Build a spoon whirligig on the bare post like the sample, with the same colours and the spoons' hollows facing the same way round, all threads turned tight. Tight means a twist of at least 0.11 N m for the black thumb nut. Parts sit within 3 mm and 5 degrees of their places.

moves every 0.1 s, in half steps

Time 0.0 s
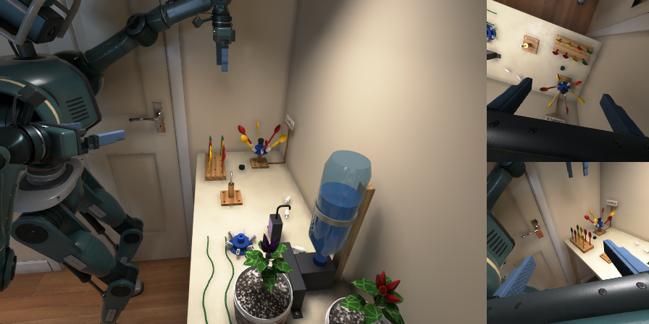C532 R422562376530525592595499470110e375617325 L481546485500600500477500597110e411519492

hold
B500499500
B501497501
B501493501
B502490501
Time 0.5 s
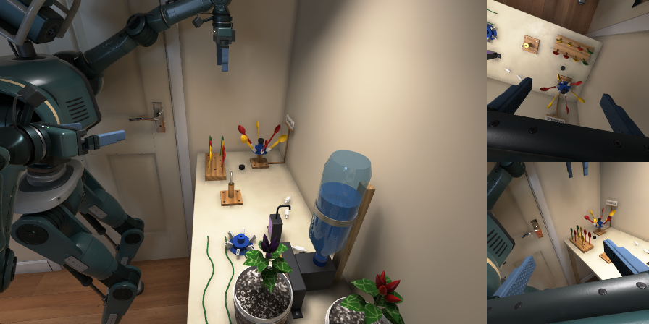C532 R423561375530525592595499470110e376617324 L481546484500600500477500597110e411519491

B503487502
B504483503
B504480503
B505478503
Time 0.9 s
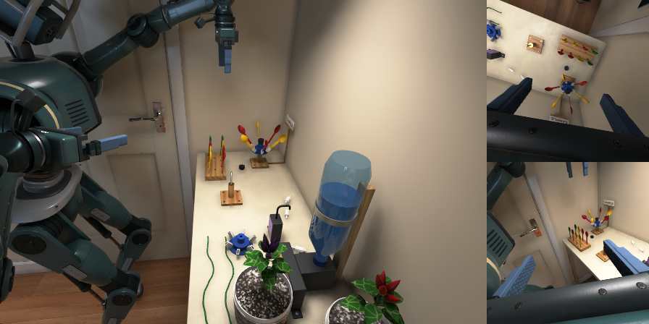C532 R426562369529525592596499470110e380617317 L484546479500600500476500597110e414519485

B505475504
B506473504
B506470505
B507468505
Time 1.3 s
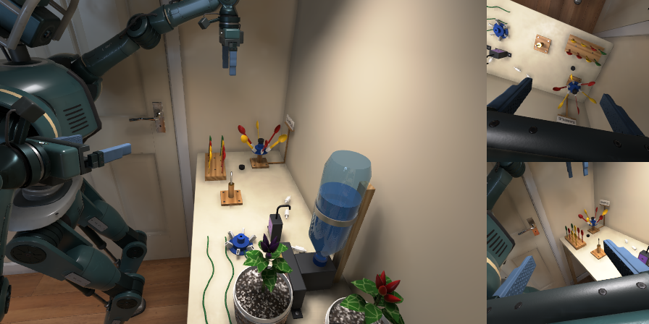C532 R432562359528525593596499472110e387617307 L488546470500600500475500597110e419519475

B507466505
B507465505
B508464506
B508464506
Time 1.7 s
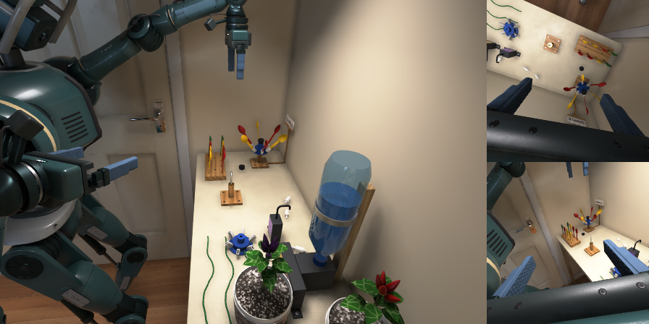C532 R440562346526525593596499473110e395617293 L495546458500600500473500596110e425519462

B508462506
B508461506
B508462506
B509462506
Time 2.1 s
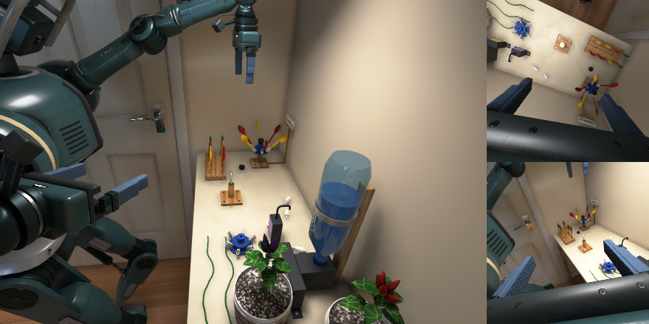C532 R448562334525525594597499475110e406617279 L501546446500600500471500596110e432519448

B508462506
B508462506
B508463505
B508465505
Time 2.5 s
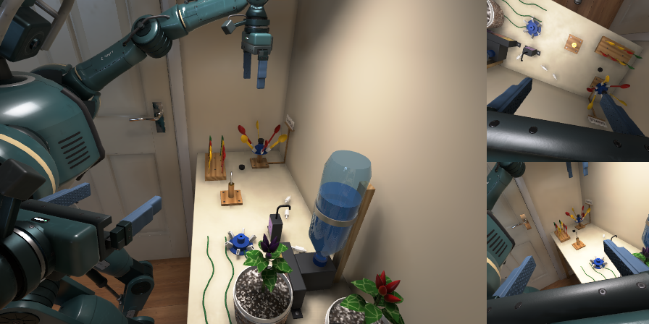C532 R458562319523525594597499477110e416617264 L509546432500600500470500595110e439519434

B507467505
B506469505
B506470505
B506472505
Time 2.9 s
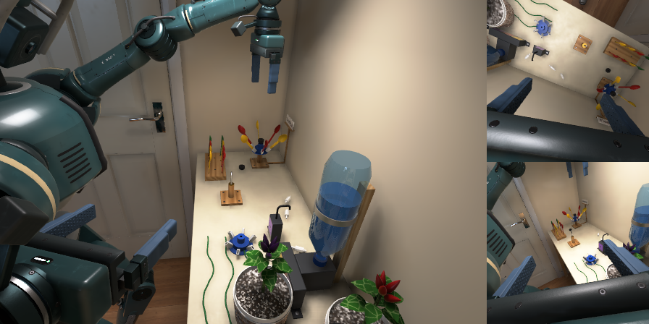C532 R466562308521525595598499478110e424617253 L515546422500600500468500595110e445519422

B506475504
B505478503
B504481503
B503483503
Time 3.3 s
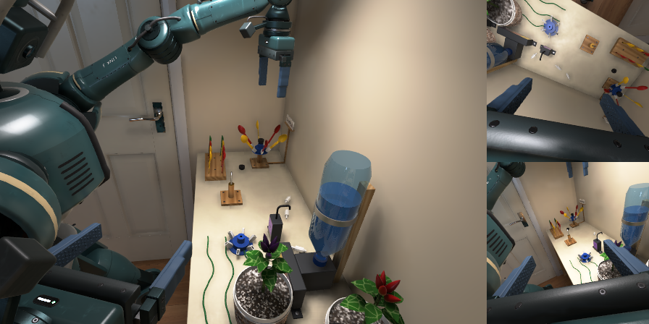C532 R472562301520525595598499479110e431617244 L519546415500600500467500594110e450519414

B503486502
B502490501
B501494501
B501497501
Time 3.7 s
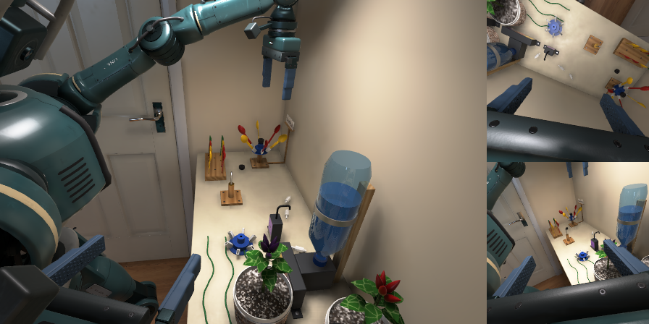C532 R475562296520525595598499480110e434617240 L522546411500600500467500594110e452519410

hold
hold
hold
hold
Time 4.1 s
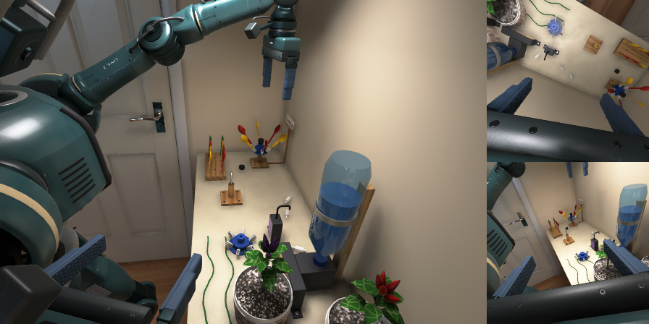C532 R475562296520525595598499480110e434617240 L522546411500600500466500594110e452519410

hold
hold
R500504500 L500504500e500504500
R500518500e500518500 L500518500e500518500
R500534500e500534500 L500534500e499532503
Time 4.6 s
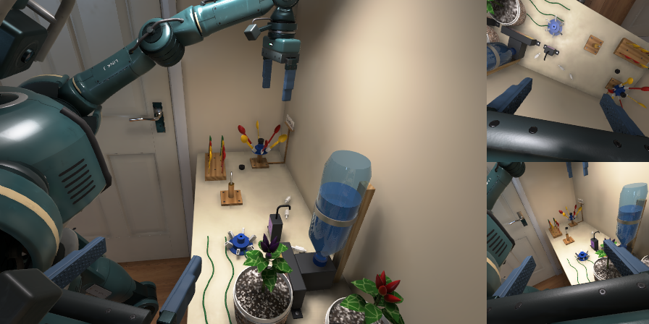C532 R475563296520525595598499480110e434619240 L522548411500600500466500594110e452520410

R500546500e497546503 L500548500e496536508
R500550500e494548506 L500550500e493534511
R500548500e495546506 L498546501e494536508
R500540500e502540499 L500538500e500542500
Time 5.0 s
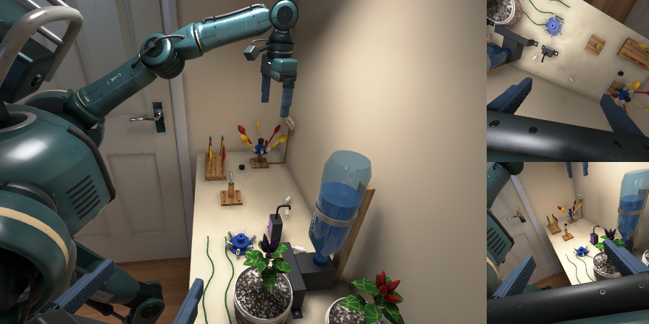C532 R475574296520525595598499480110e433629242 L522558411500600500467500594110e451528412

R500526500e509530489 L500528500e508550485
hold
hold
hold
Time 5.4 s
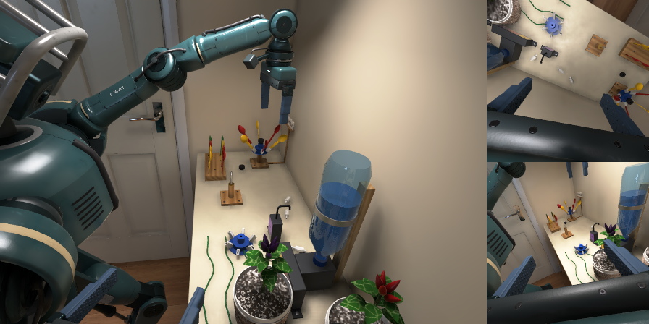C532 R475577296520525595598499480110e435632240 L522562411500600500467500594110e452534410

hold
hold
R500502500 L505514517512526505460
L511530534524554509460
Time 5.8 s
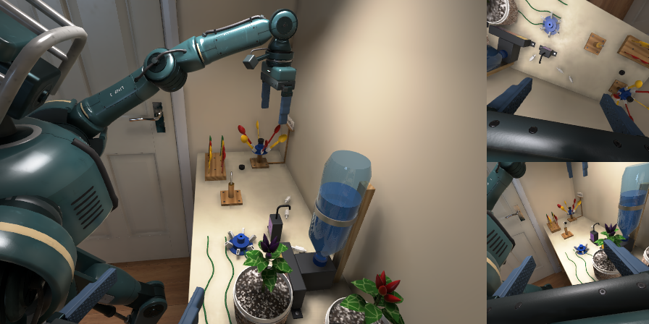C532 R475577296520525595598499480110e434633240 L522563413499600504474496596110e453536409

L513548540529572512460
L511558541530582514460e486486542
L505562536530586516460
L506570525528590516460
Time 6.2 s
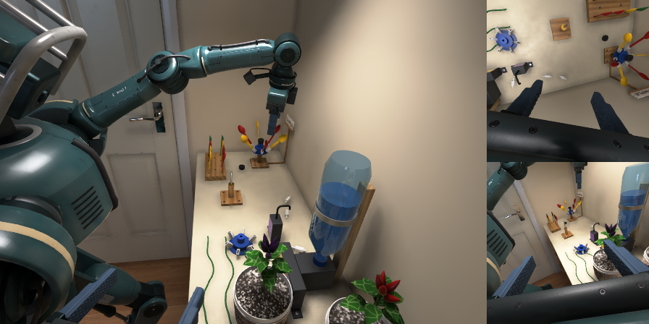C532 R475577296520525595598499480110e434633240 L525575421498596527534475591074e452536414

L504570513524592517468e481494552
L499570504523594520500e483500547
L498572494521594519500e484498541
L495570483519594519500e482496537
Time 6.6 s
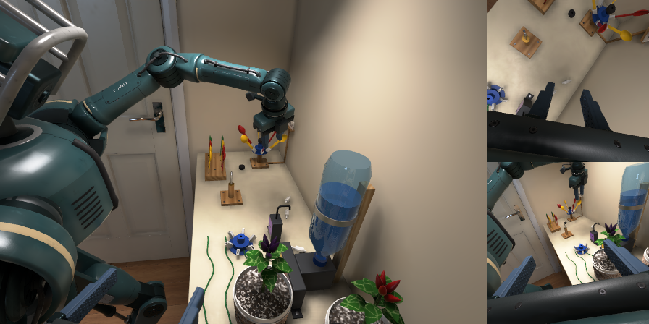C532 R475577296520525595598499480110e434633240 L525590422511590542587471541042e448535424

L489568472517592520500e484500535
L486570462516594518500e487502531
L482572451516596516500e486504530
L476570443515596514500e488506529
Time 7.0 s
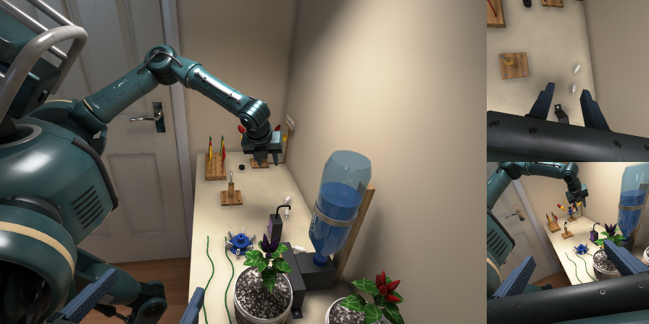C532 R475577296520525595598499480110e434633240 L523604416527587541596481478042e445536431

L467568435512594513500e489508526
L461566429512594511500e491510524
L454566422511592507500e493512523
L448562422508588504500e496514520
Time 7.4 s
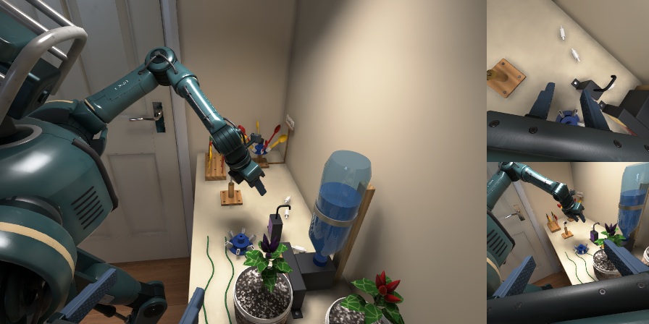C532 R475577296520525595598499480110e434633240 L514620399545587521551495414042e443538436

L442562422507584502500e499514515
L441560426506576500500
L451548438504562501500
L460538454502546499500
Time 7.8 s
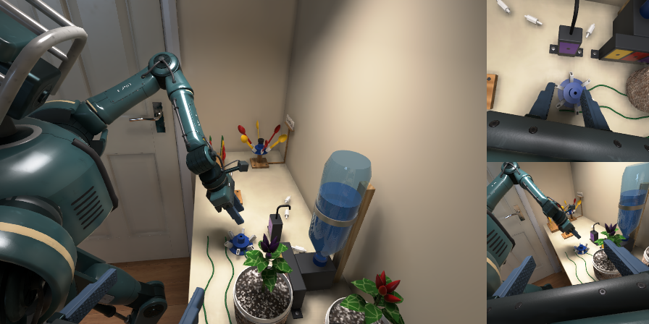C532 R475577296520525595598499480110e434633240 L502633383550587498495500400042e444541438

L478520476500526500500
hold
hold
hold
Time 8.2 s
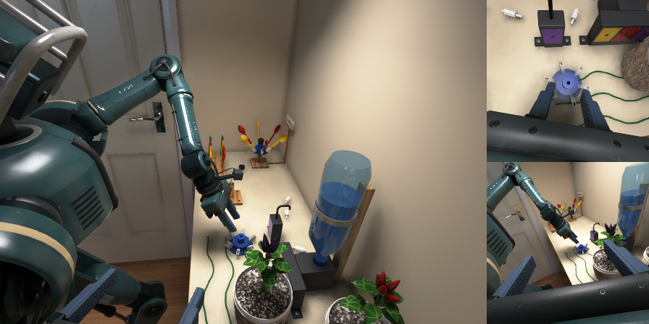C532 R475577296520525595598499480110e434633240 L499635380549587492484500401042e445543439

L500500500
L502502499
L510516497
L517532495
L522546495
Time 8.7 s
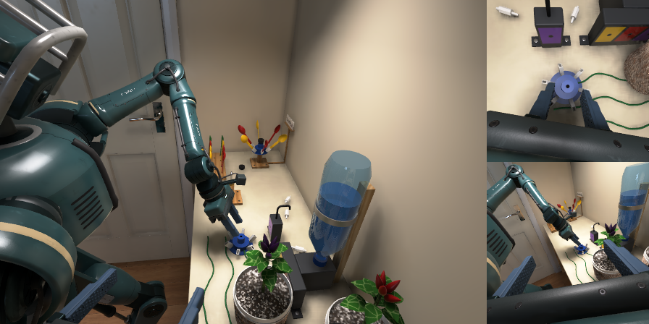C532 R475577296520525595598499480110e434633240 L501640379549587492484500401042e447546438

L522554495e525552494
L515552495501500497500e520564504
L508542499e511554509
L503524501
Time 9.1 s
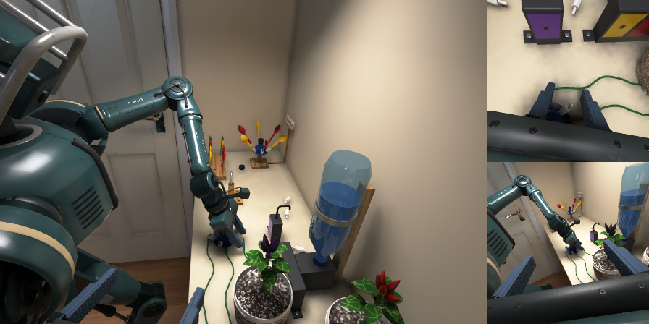C532 R475577296520525595598499480110e434633240 L504650378550586492484501401042e451557438

hold
hold
hold
L500474500
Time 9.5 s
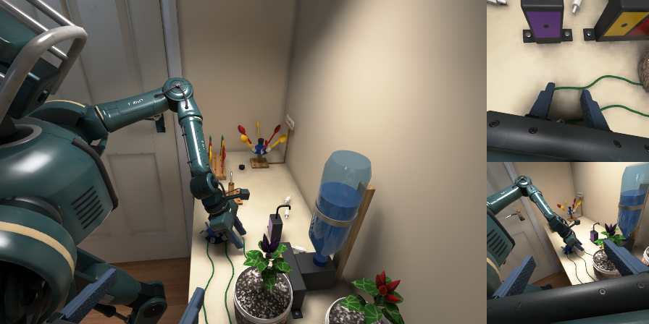C532 R475577296520525595598499480110e434633240 L504650379550586492484501401042e451558438

L498448501
L483442507
L467452515
L442474529499500503500
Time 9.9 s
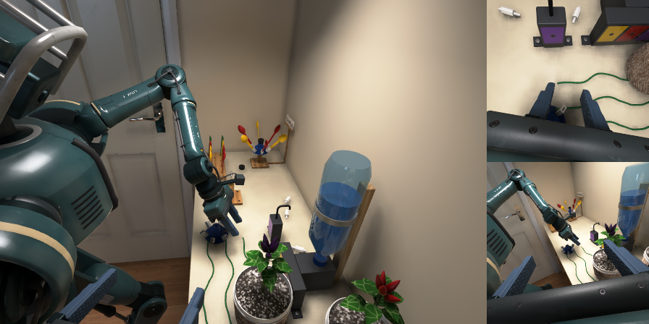C532 R475577296520525595598499480110e434633240 L499638381550586492484500401042e446550441

L424500539
L438526530
L466546517
L485554507e508550512
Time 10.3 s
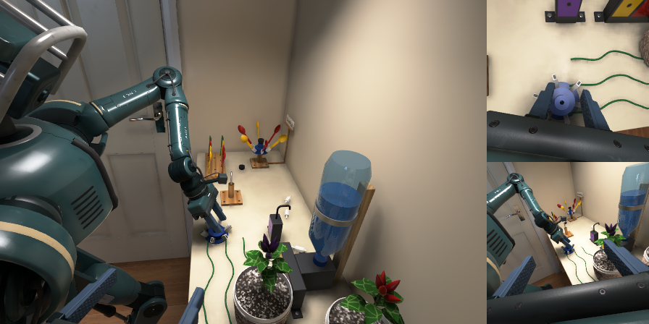C532 R475577296520525595598499480110e434633240 L488645387549587492484500401042e441553449

L496546501e507554510
L500528500e504536507
Le501514502
hold
